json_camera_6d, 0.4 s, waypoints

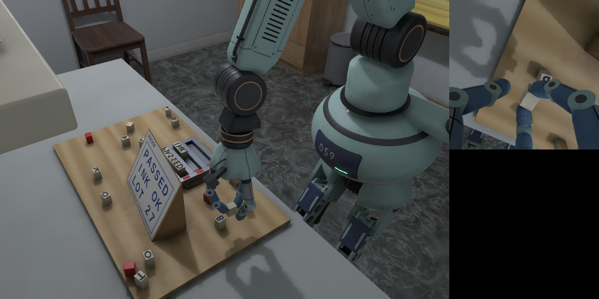R 17 115 729, -3 87 50, -51 -44 74, 25, tips 0 -25 146, 16 8 147, -16 9 147. Base. Camera 1429, 0 -78 -62
{"arm": {"position": [0.017, 0.115, 0.729], "rotation": [-0.859, 0.231, -0.456, -0.510, -0.440, 0.739], "gripper": 0.025, "thumb": [0.000, -0.025, 0.146], "index": [0.016, 0.008, 0.147], "middle": [-0.016, 0.009, 0.147]}, "base": [0.000, 0.000, 0.000]}

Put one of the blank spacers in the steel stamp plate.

{"arm": {"position": [-0.026, 0.048, 0.804], "rotation": [-0.845, 0.267, -0.464, -0.535, -0.428, 0.728], "gripper": 0.010, "thumb": [0.000, -0.025, 0.146], "index": [0.009, 0.008, 0.145], "middle": [-0.009, 0.009, 0.145]}, "base": [0.000, 0.000, 0.000]}
